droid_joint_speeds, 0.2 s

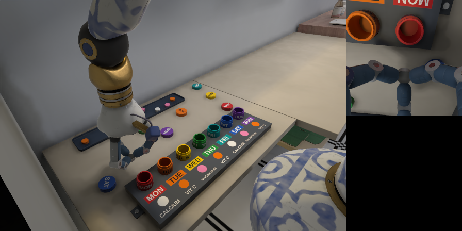R joints -34 32 -10 110 7 39 -44, 456 195 60, 1 0 -100, 43 90 0, 14, tips 0 -16 132, 13 8 132, -12 7 132. Torso joints 511. Base. Camera 132 347 395, 62 -55 -56, -69 -72 -5

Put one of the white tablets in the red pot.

[-0.24, -0.26, -0.04, 0.52, 0.02, -0.25, 0.42, 1.00, 0.000, 0.000, 0.000, 0.000, 0.000, 0.000, 0.000, 0.000, 0.000, 0.000, 0.000, 0.000, 0.00]
